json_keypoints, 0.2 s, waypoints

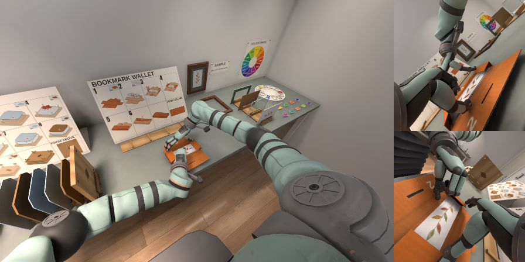R 520 -238 17, -4 7 -100, 0 100 7, 81, tips 14 -30 90, 18 110 90, 4 111 91. L 465 -218 23, 50 -25 -83, -74 37 -56, 0, tips 13 -18 103, 16 -27 66, 5 -30 61. Base. Camera 124 -46 579, 57 -41 -72, -53 -85 6
{"right": {"points": [525.4, -246.6, 136.7, 520.6, -288.6, 13.7, 520.4, -188.2, 20.5], "thumb": [14.1, -30.0, 90.2], "index": [17.9, 110.0, 89.8], "middle": [3.8, 110.8, 90.7]}, "left": {"points": [404.7, -188.6, 122.9, 457.3, -214.8, 17.8, 472.1, -222.2, 29.0], "thumb": [13.4, -17.6, 102.9], "index": [16.0, -27.2, 66.3], "middle": [4.7, -29.9, 60.8]}, "base": [0.0, 0.0, 0.000]}

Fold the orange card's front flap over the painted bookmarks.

{"right": {"points": [525.8, -261.0, 145.0, 521.7, -295.2, 19.5, 521.6, -195.4, 32.7], "thumb": [14.2, -29.2, 90.5], "index": [17.7, 109.2, 90.4], "middle": [3.2, 110.9, 90.6]}, "left": {"points": [406.2, -189.0, 116.1, 457.9, -214.4, 10.2, 474.9, -222.9, 23.0], "thumb": [13.1, -13.5, 103.7], "index": [16.0, -27.0, 66.6], "middle": [4.7, -29.4, 61.0]}, "base": [0.0, 0.1, 0.000]}
